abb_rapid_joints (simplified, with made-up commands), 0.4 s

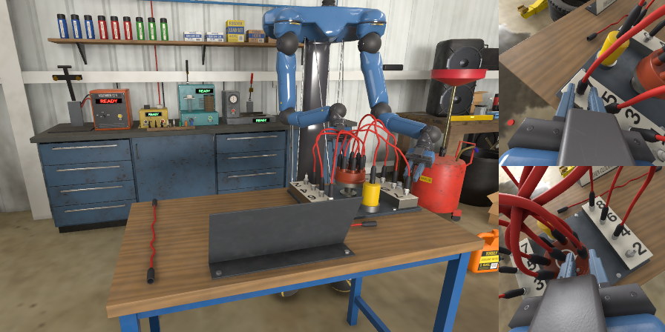R joints -33 -2 109 -32 -75 45, 517 -68 184, 69 -16 -71, -22 -97 0, 27. L joints 12 18 69 48 -67 -73, 645 176 119, 49 -59 -64, -77 -64 1, 27. Torso joints 825. Base. Camera 1718 -553 515, -95 8 -30, 9 100 0
T_ROB_R: MoveAbsJ [-33.0,-2.3,109.3,-31.7,-74.9,45.2], v10, fine, tool0;
T_ROB_R: g_MoveTo 26.8;
T_ROB_L: MoveAbsJ [11.6,18.3,68.6,47.8,-66.9,-73.2], v10, fine, tool0;
T_ROB_L: g_MoveTo 26.9;
Set_torso [825.0];
Set_base [0.0,0.0,0.0];

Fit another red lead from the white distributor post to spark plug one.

T_ROB_R: MoveAbsJ [-37.1,-3.3,119.4,-32.8,-86.8,35.4], v200, fine, tool0;
T_ROB_L: MoveAbsJ [15.8,12.9,86.6,41.0,-81.2,-61.7], v200, fine, tool0;
